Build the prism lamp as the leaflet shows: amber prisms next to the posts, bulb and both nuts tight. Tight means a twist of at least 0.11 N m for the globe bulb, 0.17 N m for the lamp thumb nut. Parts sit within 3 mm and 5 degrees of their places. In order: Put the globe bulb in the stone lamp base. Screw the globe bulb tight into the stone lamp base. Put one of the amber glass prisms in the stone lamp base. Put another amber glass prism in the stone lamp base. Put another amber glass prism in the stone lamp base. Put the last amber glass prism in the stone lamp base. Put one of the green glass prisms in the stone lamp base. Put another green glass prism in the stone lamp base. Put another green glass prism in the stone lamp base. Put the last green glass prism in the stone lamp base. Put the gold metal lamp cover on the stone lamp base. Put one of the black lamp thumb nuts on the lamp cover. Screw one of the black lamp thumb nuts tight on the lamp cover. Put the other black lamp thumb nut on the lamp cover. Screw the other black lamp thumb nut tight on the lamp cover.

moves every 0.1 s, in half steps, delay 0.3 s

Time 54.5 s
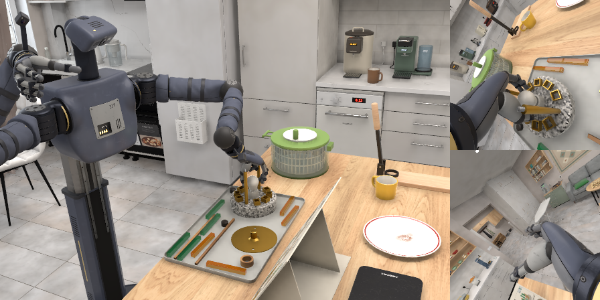C523 R408553491592513462463495407096t515488623i521606624m504606625r487607622l472604602e330612512 L515689617494599513409500459052t515487624i524420626m506420625r490460566l478460559e500623680

hold
L500502500500500500500
hold
Lt500496500i500505500m500504500
Lt500495500m500505500
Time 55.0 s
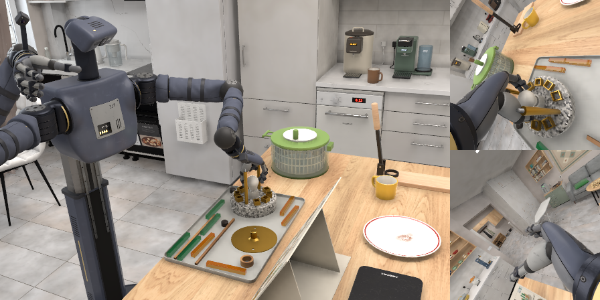C523 R408553491592513462463495407096t515488623i521606624m504606625r487607622l472604602e330612512 L515689617494599513409500458052t515487624i524420626m506420625r490460566l479461560e500623679

Lt500495500i500505500m500505500
Lt500496500i500506500m500505500
Lt500496500i500506500m500505500
Lt500501500i500506500m500505500
Lt500499500i500502500m500501500
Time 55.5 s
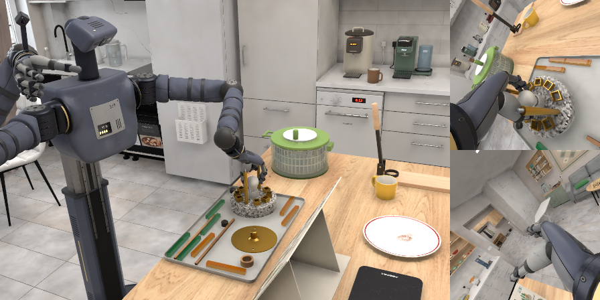C523 R408553492592513462463495407096t515488623i521606624m504606625r487607622l472604602e330612512 L515689617494599513409500458042t515482624i524425626m506425625r490460566l479461560e500623679

Lt500493499i500503499m500503499r500500499l500500499
Lt501486498i499505499m500505498r500500497l500500497
Lt501484497i499507498m500506498l501500497
L498498500500504500500m500506498r500500497
L498498500500518500500t501485497i499509498m500508498r500500497l501499497
L500498500500538500500
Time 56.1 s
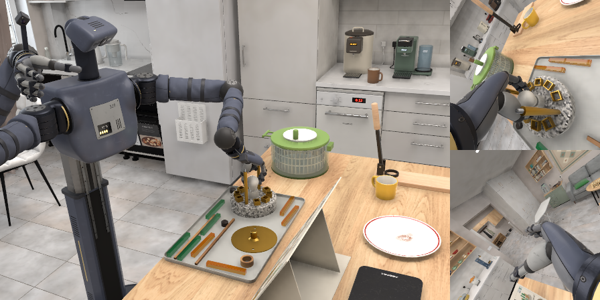C523 R408553491592513462463495407096t515488623i521606624m504606625r487607622l472604602e330612512 L515689617494599513409500458037t515481624i524429626m506428625r490460564l479461558e500623679

L498498500500560500500r500500497
L498498500498576500500t500485497r500500497l500500498e497478561
L498498500498582500500
L499498502500584500500r499499497l500500498
L499498502500584500500
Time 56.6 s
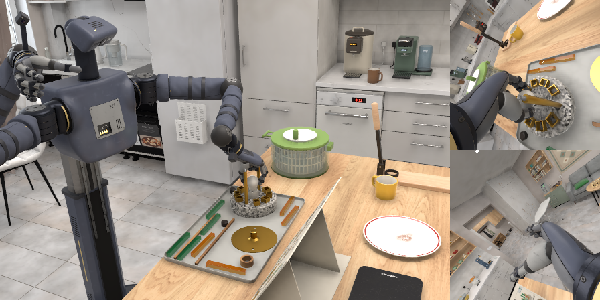C523 R408553491592513462463495407096t515488623i521606624m504606625r487607622l472604602e330612512 L515689617499599515400500491036t516480624i524430625m506428625r491460560l480460554e500622684

L499498502498584500500
L499498502498584500500r500499499l500499499e479488571
L499498502498582500500
L499498504500582500500
L499500504500580502500r500499499l500499499
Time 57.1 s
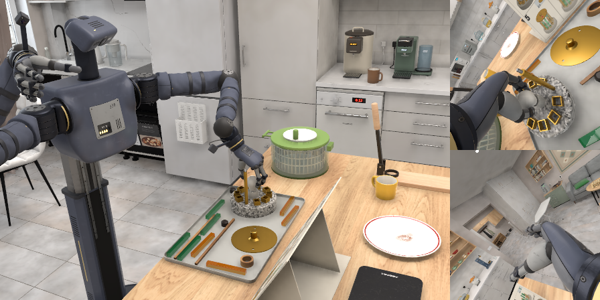C523 R408553491592513462463495407096t515488623i521606624m504606625r487607622l472604602e330612512 L515689617509599512422499563036t516480624i524430625m506429625r490459557l479460552e497618703

L501498504499566502500
L501498504498550500500
Re500500502 L502498501498530500500e501478498
hold
hold
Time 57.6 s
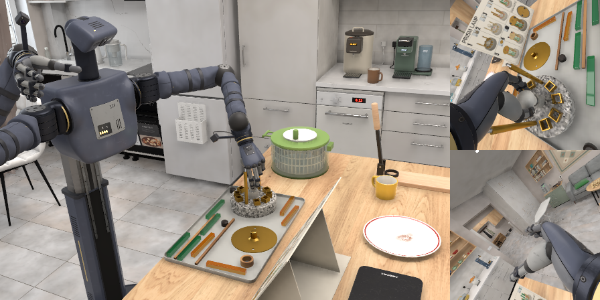C523 R408553491592513462463495407096t515488623i521606624m504606625r487607622l472604602e330612512 L515689617514599503484499599036t516480624i524429626m506428626r490458556l478458551e493615714

hold
L502498501500498500500t499488498i499507499m500506498r500499500
L500498502500494500500t500495499i500503499m500502499
L500498502500478500500t500501500i500499500m500499500r500501500
L500500500500460502500t500502500i500498500m500498500r500501500
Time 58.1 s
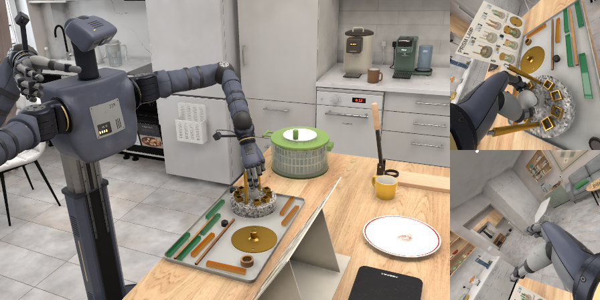C523 R408553491592513462463495407096t515488623i521606624m504606625r487607622l472604602e330613512 L515689617514599502488500599036t516480624i524429626m506428626r490458556l478458551e493612714

Re500498500 L500500500502440501500t500503500i499497500m500497500e504520491
L502498500502424500500t500504500i500496500m500496500
L501498498500418498500t500505500i500492500m500494500r500502502l500500503
L501498496500416498500t499503500i500494500r500501506l500501503
L501500498500416500500i500497500r500501505l501502506
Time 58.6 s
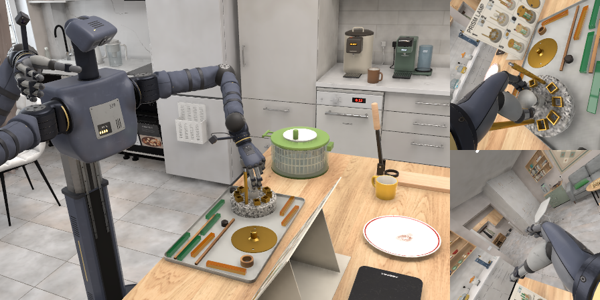C523 R408553492592513462463495407096t515488623i521606624m504606625r487607622l472604602e330612512 L515689617512599507455499590042t516482624i524426626m507425626r490458556l478458551e494615713

L501500498500416500500l500501503e521508427
L502502500502416500500r500500502
L500502500502418500500m500501500r500500502l500500502
L500502500502418501500e510504419
L500500500502420501500r500500502
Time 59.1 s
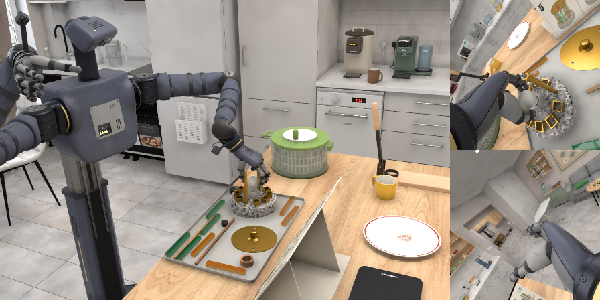C523 R408553492592513462463495407096t515488623i521606624m504606625r487607622l472604602e330612512 L515689617505599512406500533051t515486624i524420626m507420626r490460562l478460556e498619700

L500500500502432500500r500500502l500500502
L498502500502448501500
L498500500500472502500r500500502
Ll501501501
hold
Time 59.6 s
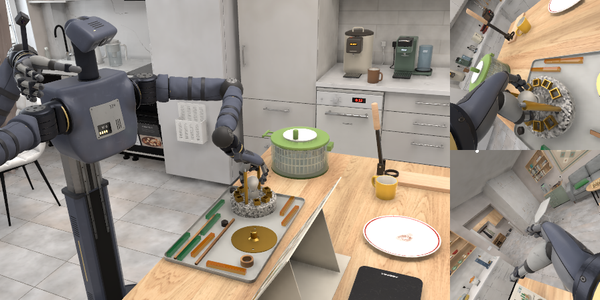C523 R408553491592513462463495407096t515488623i521606624m504606625r487607622l472604602e330612512 L515689617496599513406500466051t515486624i524420626m507420626r490460565l478460558e500622681

L500500502502500500500
hold
L500500500500500500500
Lt500496500i500505500m500505500
Lt500495500m500506500
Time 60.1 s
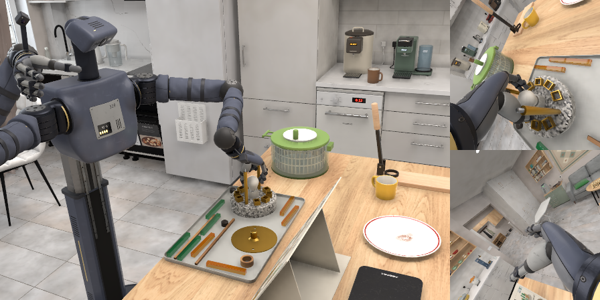C523 R408553492592513462463495407096t515488623i521606624m504606625r487607622l472604602e330612512 L515689617494599513409500458051t515486624i524420626m507420626r491460566l479461560e500623679

Lt500495500i500506500m500506500
Lt500496500i500506500m500506500
Lt500501500i500506500m500506500
Li500507500m500501500
Lt500496499i499502499m500503498
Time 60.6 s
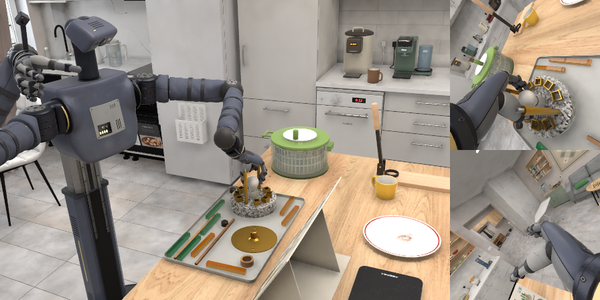C523 R408553492592513462463495407096t515488623i521606624m504606625r487607622l472604602e330612512 L515689617494599513409500458041t515483624i524426626m507426626r491460566l479461560e500623679

Lt500489499i499503499m499504498r499500498l500500498
L498500499t501485498i499504499m499506498r500500497l500500497
Lt501489499l501500497
L500500500500502500500i499506499r500500497l501500497
L500500500500516500500t501490498m500507498r500500497e501492510
L500498498500534500500l500500497
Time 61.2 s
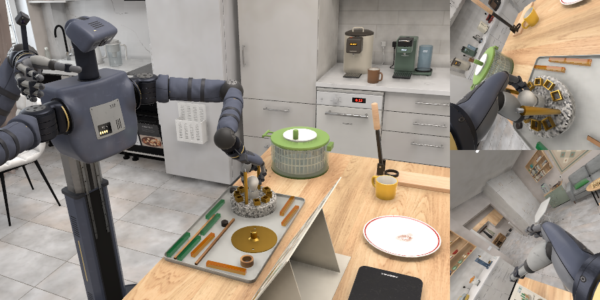C523 R408553491592513462463495407096t515488623i521606624m504606625r487607622l472604602e330612512 L515689617494599513409500458037t515481624i524429626m506428625r490460564l479461558e500623679

L500498498500552500500t500489498r500500497
L498498499500564500500l500500498
L498498499498570500500t500488498i500506498r500499497l500499498e496482557
L498498500498572500500
L498498500500572500500
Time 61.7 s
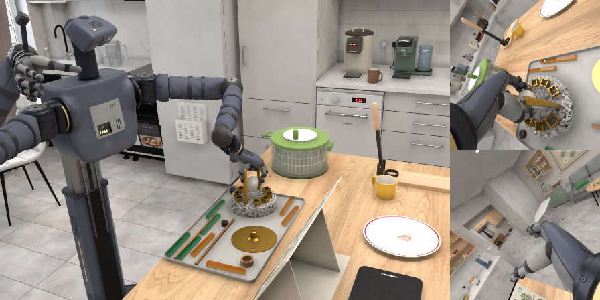C523 R408553492592513462463495407096t515488623i521606624m504606625r487607622l472604602e330612512 L515689617498599514401500486037t515481624i523429626m506428625r491460560l479461554e500621683

L498498500500568500500t500487498i499507499m500507498r499499498l500499499
L498498500498558500500t500486498
L498498500498544500500t499485497r499499499l500499499e489490540
L498498500498524499500t497486497m501507498r500498499l500499499
Li499508498
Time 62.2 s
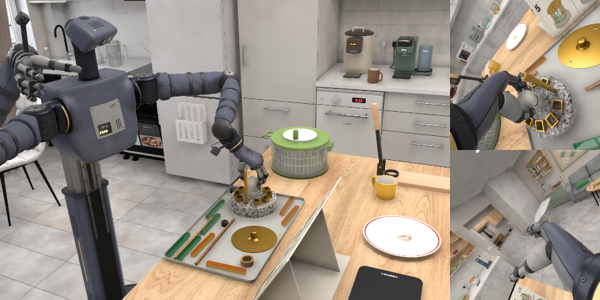C523 R408553492592513462463495407096t515488623i521606624m504606625r487607622l472604602e330612512 L515689617507599513415499552036t517481624i524429625m506429625r490459557l479459552e498618702

L500498498500502500500
hold
hold
L498498500500514500500t495486497
L498498500500530500500
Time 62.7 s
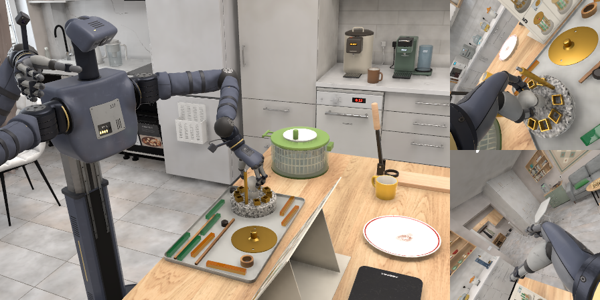C523 R408553492592513462463495407096t515488623i521606624m504606625r487607622l472604602e330612512 L515689617508599511421500561036t517481624i524429625m506429625r490457556l478458551e497617704

L498496500500538500500
L498496500500538500500
L498496500498536500500
L498496500498534500500
L498496500498524499500t493486497
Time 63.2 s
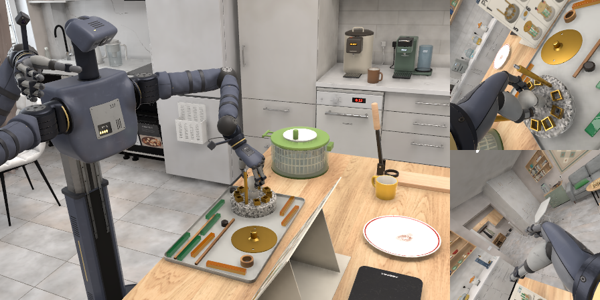C523 R408553491592513462463495407096t515488623i521606624m504606625r487607622l472604602e330612512 L515689617510599510435499576036t517480624i523429625m506429625r490457556l478458551e496617708

hold
L496496499500502500500
hold
hold
Lt496490498i500506499m500504499
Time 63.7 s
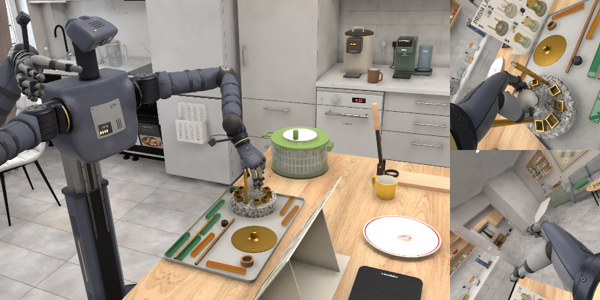C523 R409553492592513462463495407096t515488623i521606624m504606625r487607622l472604602e330612512 L516690617512599506450501587035t516480624i523429625m506430625r490457556l478458551e494616712

Lt499497500i500502500m500501500
Lt500501500i500499500m500499500
Lt500502500i500498500m500498500
L498496499t500503500i500497500m500497500
Lt500503500i500496500m500496500
Lt500508500i500492500m500489499r500502504l500501504
Li500493500m500491500r500501504l500501503
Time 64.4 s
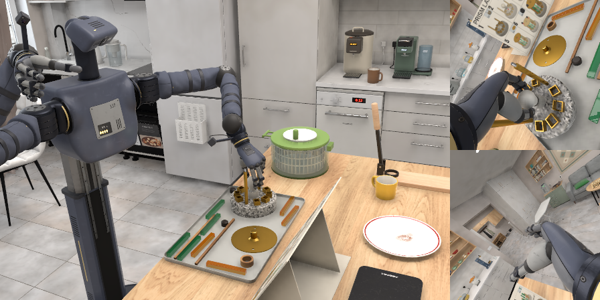C523 R408553492592513462463495407096t515488623i521606624m504606625r487607622l472604602e330612512 L515689617512599507450500587040t515483624i524427626m506428626r490457556l478458551e494616712

Lt500503500r500502507l501502506
Lm500499500l500500503
L500498500i500499500r500500504l500500503
L498482500r500500502l500500502
Re500502500 L498462500r500500502e497480505
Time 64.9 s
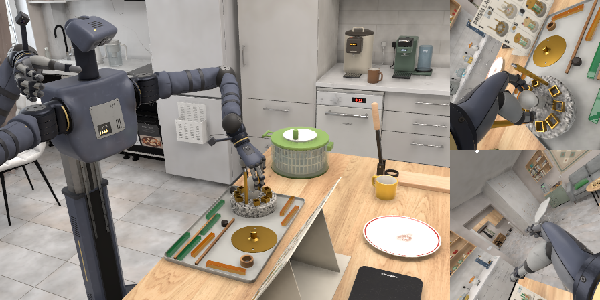C523 R408553492592513462463495407096t515488623i521606624m504606625r487607622l472604602e330612512 L515689617512599507451500587057t515490624i524419626m506418626r490459561l478460555e494616712

L500446500
L500440500r500500502l500500501
L500450500
L500462500
L500478500
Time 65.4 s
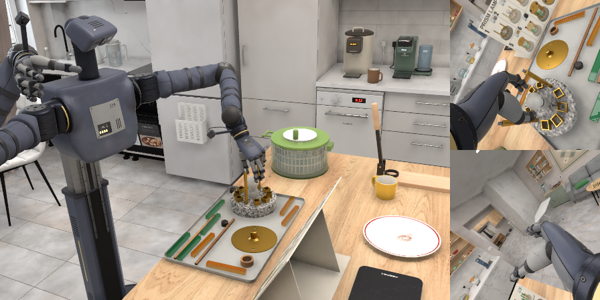C523 R408553491592513462463495407096t515488623i521606624m504606625r487607622l472604602e330612512 L515680617512599507450500587056t515489624i524418626m506418625r490459565l478460558e494613713

Ll501501501
hold
hold
Li500499500
Lt499505501i498493501m500511495
Lt499514501i495485501m499530479
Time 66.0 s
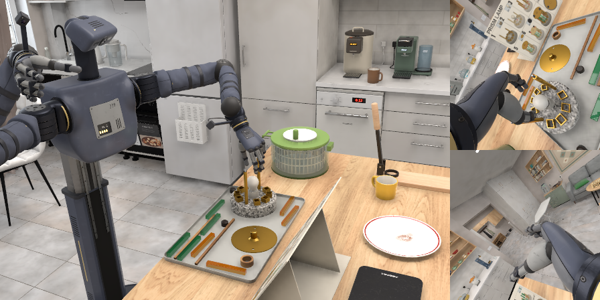C523 R408553492592513462463495407096t515488623i521606624m504606625r487607622l472604602e330612512 L515673617512599507450500587056t515489624i524418626m506418625r490459566l479461560e493610714

Lt500520499i495483499m500536461
Lt501518498i494484497m501525457
Lm501510474
Lt500505499m501503490
Lm500500495
Li499500500
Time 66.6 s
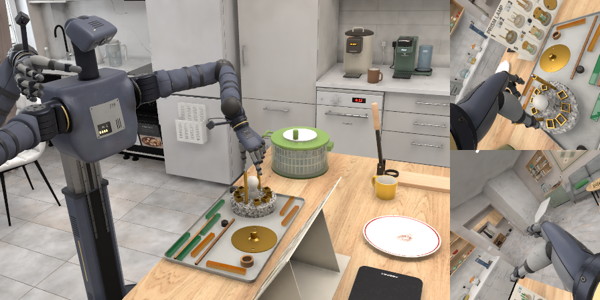C523 R408553492592513462463495407096t515488623i521606624m504606625r487607622l472604602e330612512 L515674617512599507450500587068t515510624i517397625m506456582r490459566l479461560e493610714

L505500497500500502500t500492502i499508502
L516500490499496502500t500486502i499512502m500500499
L527500483497492503500t500486501i500511501
L531500478497490505500t500490500i500512500
L539500474497490505500i500511500
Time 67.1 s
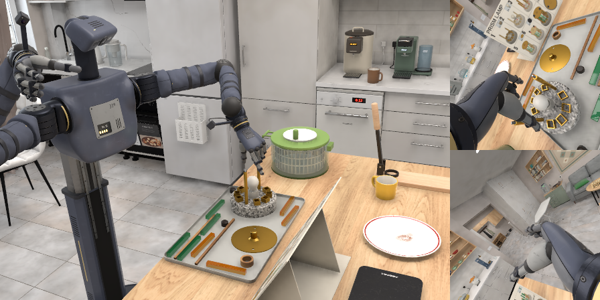C523 R408553492592513462463495407096t515488623i521606624m504606625r487607622l472604602e330612512 L516674616511599507450500587067t515509624i515398625m506456575r490459566l479461560e493610714

L546500470495488505500i500512500
L553504472494484508500t500499498i500511500e512498466
L556510476492480508500t500492500i500511500e512498464
L556518484492480508500t500489500i500512500
L556524494492480508500t500489500i500513500
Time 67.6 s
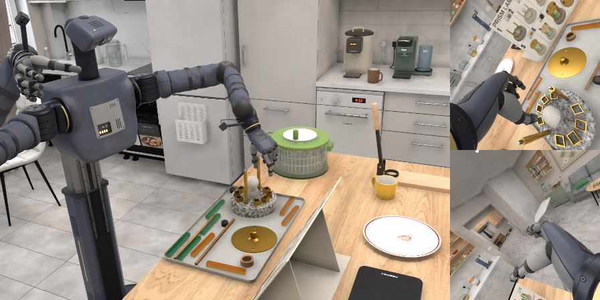C523 R408553491592513462463495407096t515488623i521606624m504606625r487607622l472604602e330612512 L526674610506600504442500581044t515496625i515418626m506456574r490459566l479461560e496611707

L553530507490478509500t500491500i500506500
L544536520489478507500t500491500i500505500
L537542532491480506500t500490500
L531544540491482506500t500496500
L527544543491484506500t500496499i501507499m500500499r500500499l500500499
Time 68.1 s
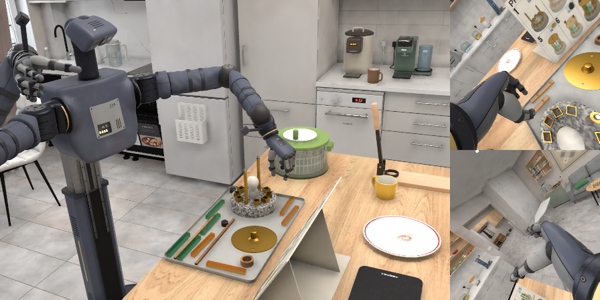C523 R408553491592513462463495407096t515488623i521606624m504606625r487607622l472604602e330612512 L541681608497600496426500567022t515481625i515433626m506456574r490459566l479461560e498614700

L523544544491484504500t500496500i500501500m499500500l500499500
L521542542493484504500t500495499i500503499m500500499l500500499
L519540541493486506500t500491498i500506498m500500498r500500498l500500499
L517534535495488505500t500498500i500498500m500500501r500501500l500500501
L514528530495490503500m500500501r500500501l500500501e496504509
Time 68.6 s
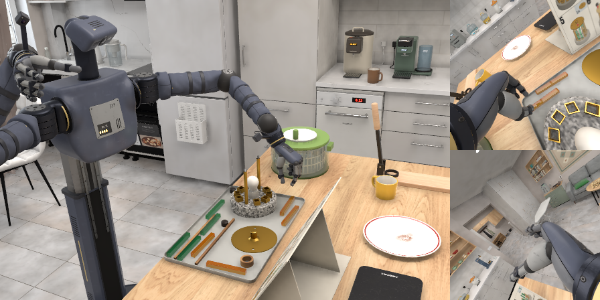C523 R408553492592513462463495407096t515488623i521606624m504606625r487607622l472604602e330612512 L548692618493599488417501556012t515474624i516438625m506456574r490459566l479461559e497618705

L510524524496492501500i499494501
L509518518496492501500
L505512511
L503504505
hold
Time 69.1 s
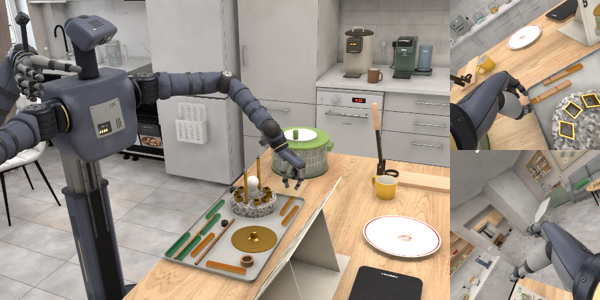C523 R408553492592513462463495407096t515488623i521606624m504606625r487607622l472604602e329612512 L551700626491598483412500548010t515471624i515436625m506456574r490460566l479461560e495621708

hold
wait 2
L498516490500498500500
L497530480
L497536480500498502500
L499534486500498500500
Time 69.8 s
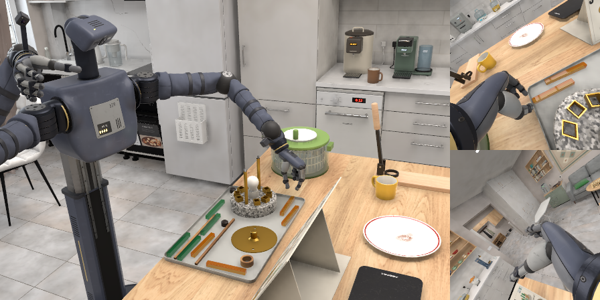C523 R408553492592513462463495407096t515488623i521606624m504606625r487607622l472604602e330612512 L552701626491598482411500546010t515471624i515435625m506456574r490460566l479461560e495622708

L499530494
L498522499
L500510500
L500504500
hold
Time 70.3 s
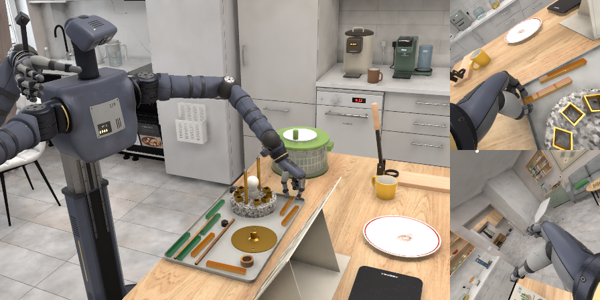C523 R408553491592513462463495407096t515488623i521606624m504606625r487607622l472604602e330612512 L551710623490598482411500545010t515471624i515435625m506456574r490460566l479461560e496626704

hold
Lt500494500i500504500
hold
Li500504500
Lt500494500i501505500
Lt500494500
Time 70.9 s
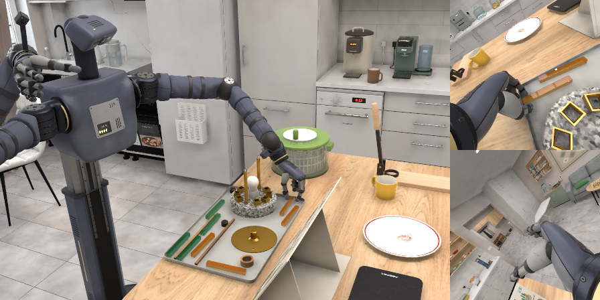C523 R408553492592513462463495407096t515488623i521606624m504606625r487607622l472604602e329612512 L551710623491598482411500545010t515471625i515436625m506456574r490460566l479461560e496626703

Lt500497499i500502499
Lt500494497i500505498m500500498r500500498l500500498
L500506500m500500497r500500497
L500494500t500492498i501506499l501500497
L500476500498500500500m500500497r500500497
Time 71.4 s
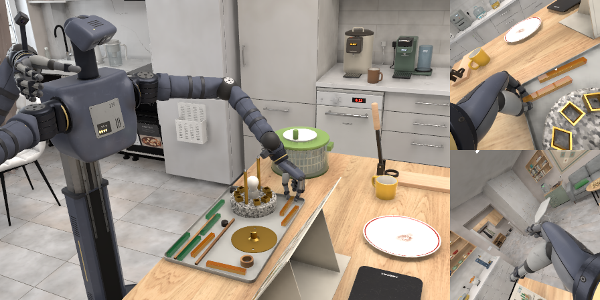C523 R408553492592513462463495407096t515488623i521606624m504606625r487607622l472604602e329612512 L551710623491598482410500545004t515467625i516440626m506456574r490460566l479461560e496626703

L502454501t501494499m500500497r500500497l501499498
L500442502496500501500m500500497l500499498e499470519
L498436500497500503500r500499498
L500432500497500503500
L500430500497500503500
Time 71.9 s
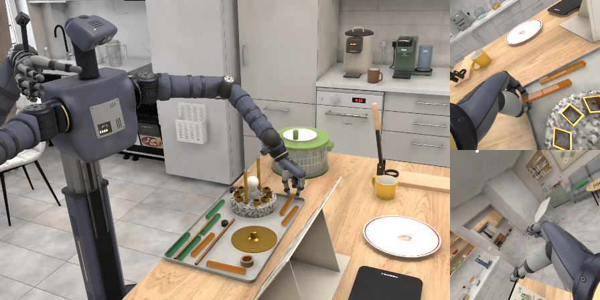C523 R408553491592513462463495407096t515488623i521606624m504606625r487607622l472604602e330612512 L552706623491598481410500544003t515466625i516440626m506456570r490460562l479461556e496624705

L500432502495500503500
L500430502
L500430502497500503500
L500438498
L500454498
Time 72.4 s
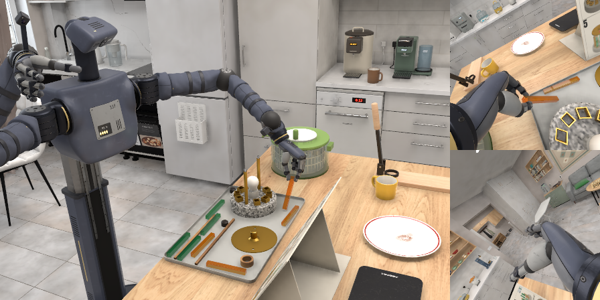C523 R408553491592513462463495407096t515488623i521606624m504606625r487607622l472604602e331613512 L552686623488596477410500544003t516466625i516441626m506456568r490459560l479460555e494617711

L500472500
L500488502
hold
L500500500
hold
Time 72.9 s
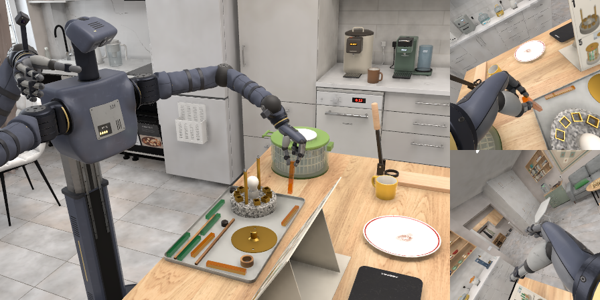C523 R408553491592513462463495407096t515488623i521606624m504606625r487607622l472604602e330613512 L551674623487596476410499544003t516466625i516440626m506456568r490459560l479460555e494614713

hold
L489492490500510498500i501506498
L479486483500518498500t500493499i501507498m500500499l500500499e501490496
L466478471500528498500t500493498r499500499
L456472464501536498500t500491497i501508497m500500498
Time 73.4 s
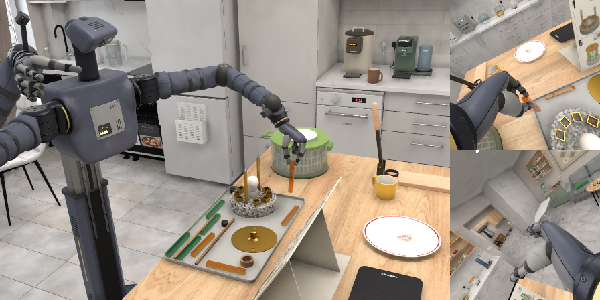C523 R408553491592513462463495407096t515488623i521606624m504606625r487607622l472604602e330613512 L552674623487596476410499544003t516466625i516440626m506456568r490459560l479460555e494614713

L450472457501542498500t501490497i501510497m500500497r500499498l500499498
L447474454501544498500t501489497i501511496r500499498
L445480454501546498500t502487496i502512496m500500497r500499498l500499498
L445482452499546496500t502486496i502513495m500499498r500499498l500499498
L445486452500546498500m500499498
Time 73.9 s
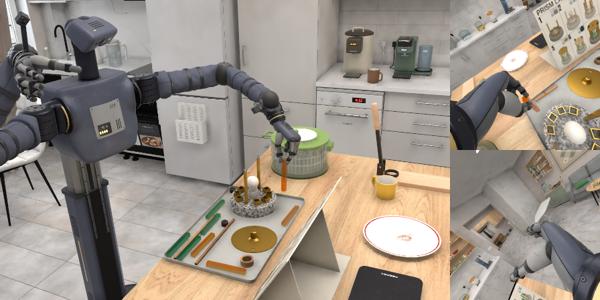C523 R408553492592513462463495407096t515488623i521606624m504606625r487607622l472604602e330613512 L542668615483597480426501567003t515466624i516441626m506456566r490459559l478460554e494613711

L442488451500546498500i502514495e510498467
L447492454500542498500e510498467
L453496460500536498500e510502465
L464498470500528498500
L477498481500518498500
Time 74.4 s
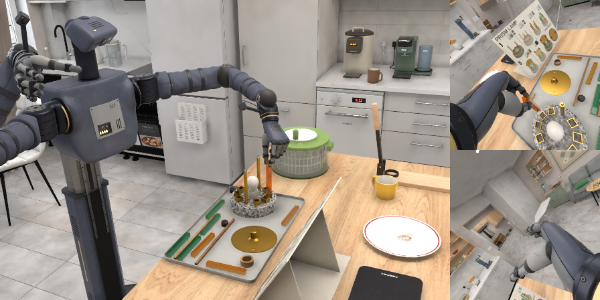C523 R408553492592513462463495407096t515488623i521606624m504606625r487607622l472604602e330613512 L527664602479597489460502592003t515466625i516441625m506455563r490457556l478458551e497613704

L490498492500508500500
hold
hold
L500500500
hold
